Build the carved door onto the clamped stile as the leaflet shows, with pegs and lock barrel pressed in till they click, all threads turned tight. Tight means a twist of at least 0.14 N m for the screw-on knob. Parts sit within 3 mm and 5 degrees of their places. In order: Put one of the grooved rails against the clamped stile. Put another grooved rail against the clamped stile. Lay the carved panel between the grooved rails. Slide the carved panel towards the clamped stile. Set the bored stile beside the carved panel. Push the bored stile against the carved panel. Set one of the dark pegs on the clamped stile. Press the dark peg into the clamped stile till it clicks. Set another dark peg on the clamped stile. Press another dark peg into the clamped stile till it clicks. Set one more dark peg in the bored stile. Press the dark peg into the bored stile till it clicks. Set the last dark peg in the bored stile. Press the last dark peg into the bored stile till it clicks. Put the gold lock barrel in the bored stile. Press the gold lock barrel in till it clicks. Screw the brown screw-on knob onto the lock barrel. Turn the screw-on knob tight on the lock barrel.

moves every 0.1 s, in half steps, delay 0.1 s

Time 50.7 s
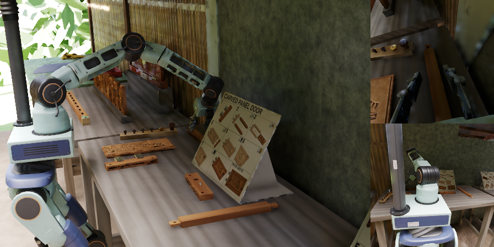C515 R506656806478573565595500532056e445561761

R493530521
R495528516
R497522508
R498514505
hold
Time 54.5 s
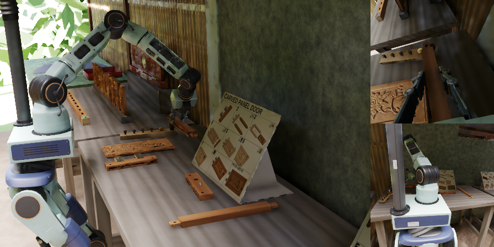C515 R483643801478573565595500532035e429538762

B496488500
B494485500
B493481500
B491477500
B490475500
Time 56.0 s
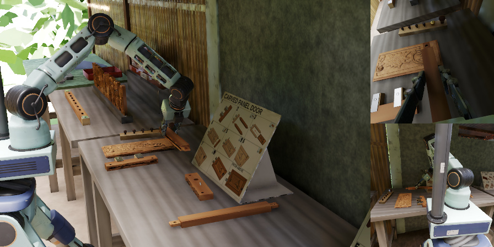C515 R475643751479573565595500531035e421538713

B486462500
B486463500
B486463500
B486464500
B487467499
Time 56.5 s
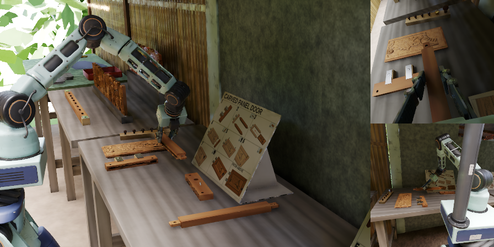C515 R472643731479573565595500531035e417538692

B488468499
B489471500
B490473500
B491476500
B492479500
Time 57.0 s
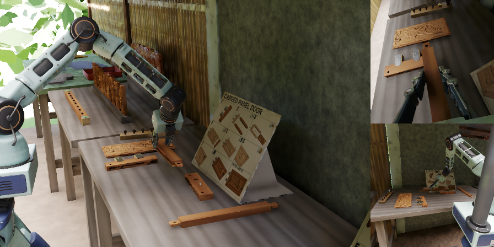C515 R469643714479573565595500531035e415538675

B493482500
B495485500
B496488500
B497492500
B498496500
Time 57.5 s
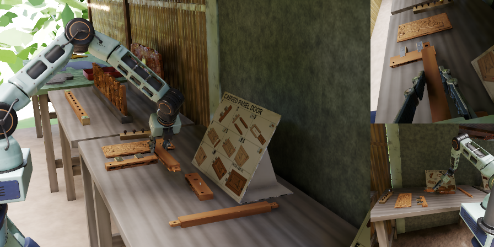C515 R467643705479573565595500531035e413538667

hold
hold
R489500496
R478500491
R461500484
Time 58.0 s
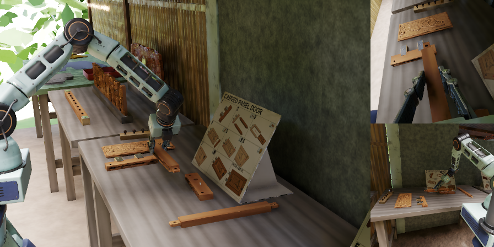C515 R465643704479573565595500531035e412537667

R450504480500498500500
R456512484
R475522490498498501500
R504538500
R529550510
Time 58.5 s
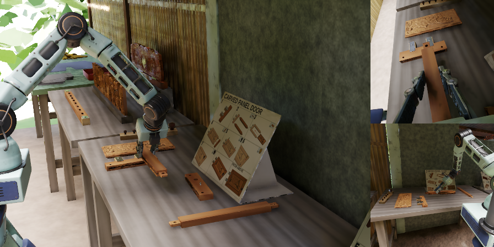C515 R456647701478573565595500532035e411535667

R544552516
R546544516
R535532512
R522522509e513528509
R511508504
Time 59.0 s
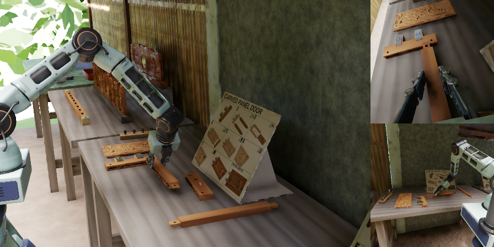C515 R467659704477573565595500532035e419548669

hold
R500498500
hold
R503500501
R507504501
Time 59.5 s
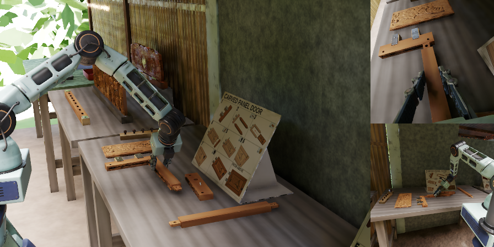C515 R467659705478573565595500532035e419548669

R512510501
R513516503
R509516505
R503510510
R498504514
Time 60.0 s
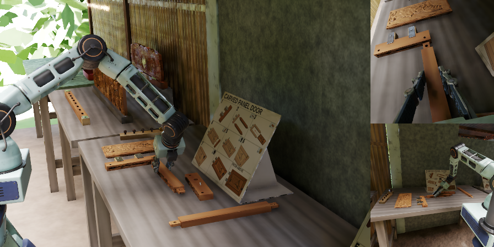C515 R470662706478573565595500532035e421552669

R495504516
R492504520
hold
hold
R495504513
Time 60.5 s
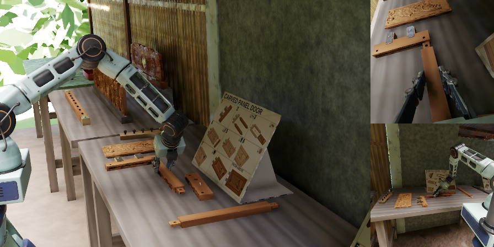C515 R470662706479574564595500532035e421551670

R497504508
R500504500
R504502494
R503496492
R502490490
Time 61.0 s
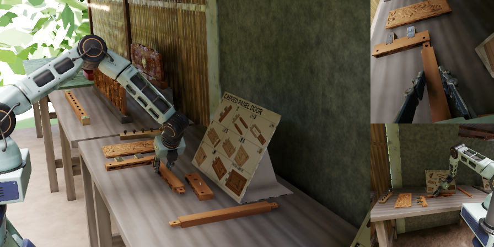C515 R470662705478573565595500532035e422551669

R502490495
R501494497500498500500
hold
hold
R499506503
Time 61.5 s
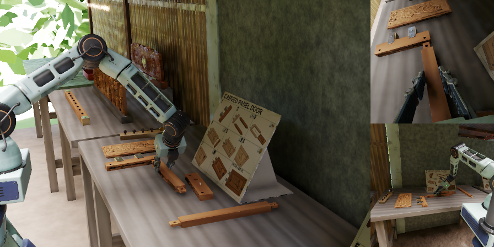C515 R470661704477573565594500533035e422551668

R499510507
R497510513
R494504514
R492504515
R492504520
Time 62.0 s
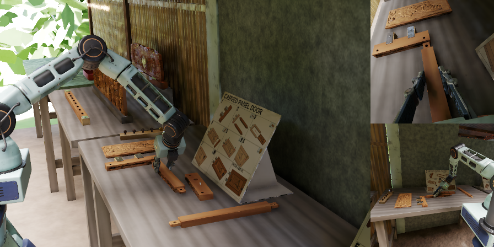C515 R470662706478573564595500533035e421552669

hold
hold
R495504512
R496504506
R499502498
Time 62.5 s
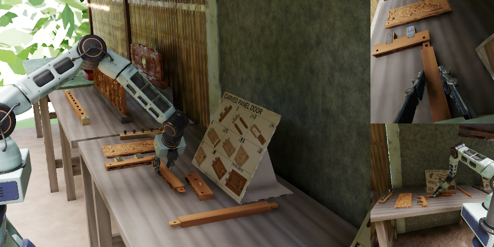C515 R470662706478573564595500533035e421551669

R501500493
R502494490
R505490491
R505490496
hold
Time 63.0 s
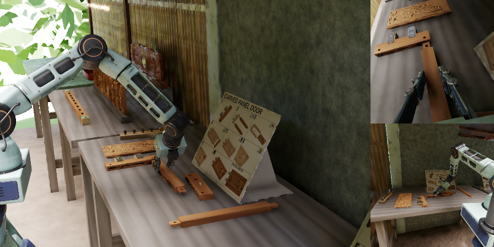C515 R471661704478573565594500533035e422551668

hold
hold
R496504502
R493510504
R492510511
R494504514
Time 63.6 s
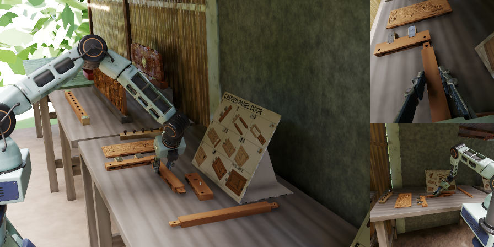C515 R470662705478573565594500533035e422551668

R493502517
R494502514
R496502511
hold
hold
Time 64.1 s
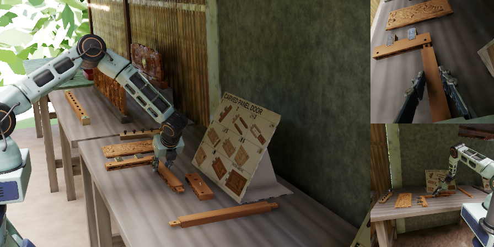C515 R469662708478573565594500533035e421551670

hold
R496502506e495504509
R494500514
R491500522
R491500522
R493500521
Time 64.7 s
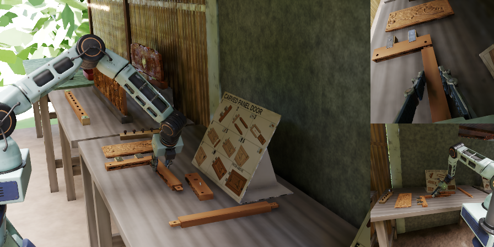C515 R467662712478573565595500533035e419551672

R493500517
hold
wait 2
R497500508
R498500505
R498500505503498501521
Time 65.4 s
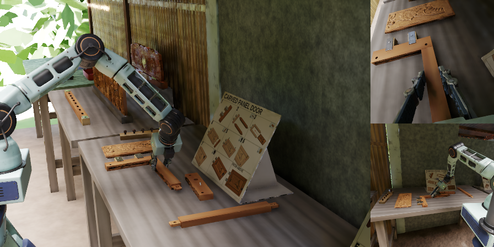C515 R467662713478573564595500532035e418551672

R498500505
hold
R502500499500500500500
hold
hold
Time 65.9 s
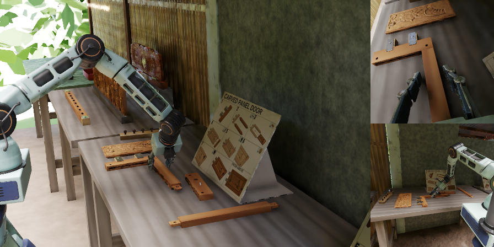C515 R467662714477573565594500533056e419551672

hold
R500494500
R499486498
R501476493500504500500
R504472485500508500500
R508474467501514502500
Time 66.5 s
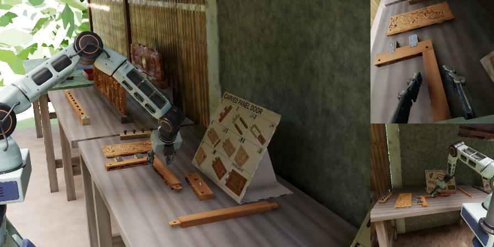C515 R467658712479573565595500530056e417547671

R513482449503522501500
R517490431503530501500
R519496421503534501500e502476472
R522498418503536501500
R519500421503534501500
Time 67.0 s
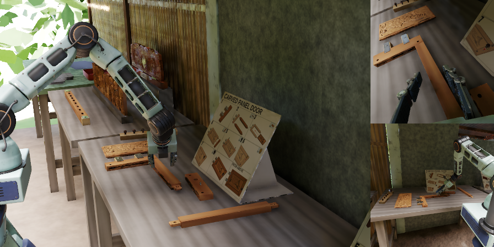C515 R472655692500571571600500500056e417540664

R521498416503536501500
R519498417503536501500
R519498421502534499500
R520500419502536499500e506490475
R521500416502536499500e506494477
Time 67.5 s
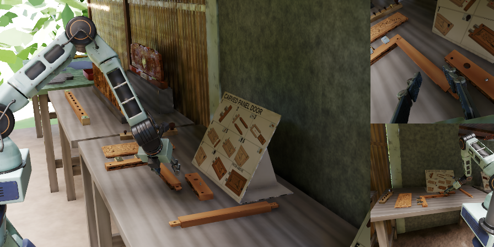C515 R476655671523569569595500469056e419536654

R520498419502536499500
R520498419502536499500
R519498417502536499500
R520500419502536499500
R519500417502536499500
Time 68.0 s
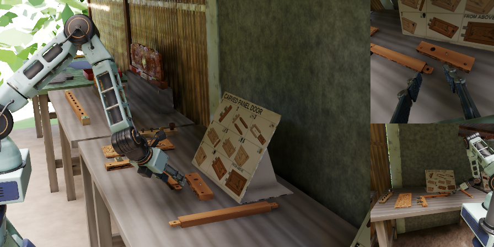C515 R481654646547567558577500436056e421534647

R519498417502536499500e508502480
R519498417502536499500
R519500417501536497500
R519500417501536497500
R519500417501536497500
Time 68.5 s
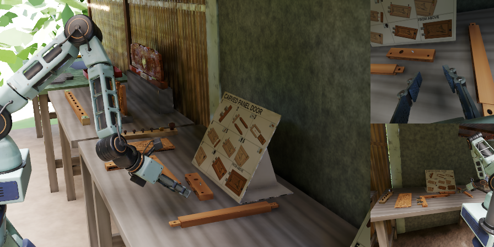C515 R485654626564565542554501416056e423534640

R518498420501536497500
R517498425501534497500
R516500432499530498500
R512502452499522498500
R507500470500514500500
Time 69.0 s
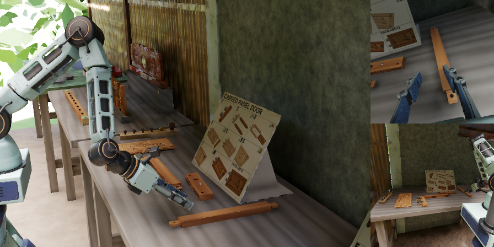C515 R489654607574563523529500404056e424535637

R502500486500508500500
R502498495
hold
hold
R505504491500498500500
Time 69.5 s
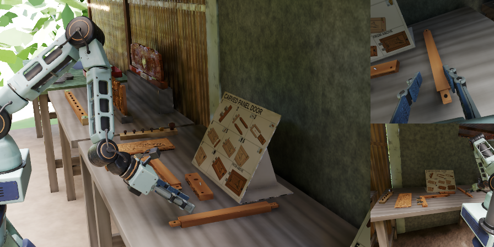C515 R490654605575563520526500403056e424535637

R508510485500494500500
R514522484500494500500
R517530489499496498500
R516530497
R510526502
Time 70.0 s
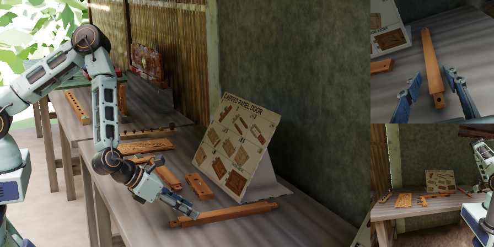C515 R493659602575563523529500404056e430542633

R506520504
R504514500
hold
hold
R501498502500500500468
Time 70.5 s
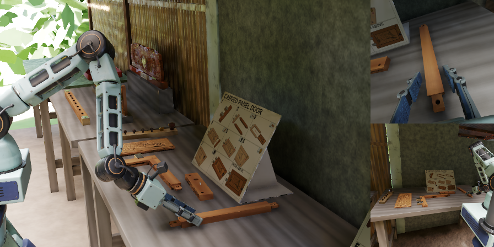C515 R494662602575562523529500404056e432545633

R501500502
hold
hold
hold
hold
